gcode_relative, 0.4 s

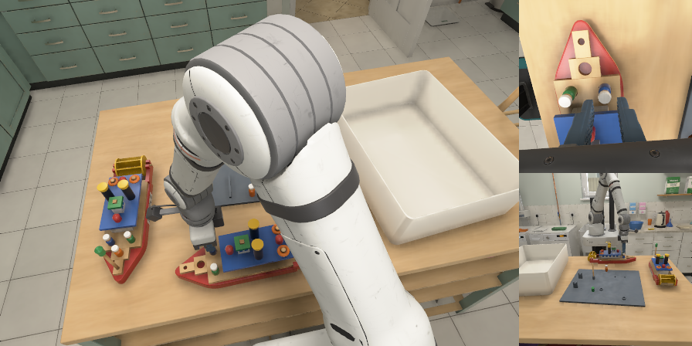R 411 241 101, 0 0 -100, 100 2 0, 26. Base. Camera 49 156 796, 60 -8 -79, -18 -98 -5

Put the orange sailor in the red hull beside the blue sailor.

G91 G1 X57.4 Y-43.6 Z8.7 A0.0 B0.0 C0.0 S32.5
